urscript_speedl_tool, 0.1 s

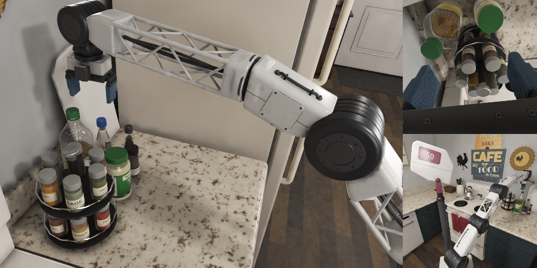R -249 458 800, 0 100 0, 97 0 -22, 94. Camera 816, 5 58 82, 100 -9 0

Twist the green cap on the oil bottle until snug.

speedl(in_tool([-0.005, 0.076, -0.013, 0.00, 0.00, 0.00]), a=5)
rq_move(0)
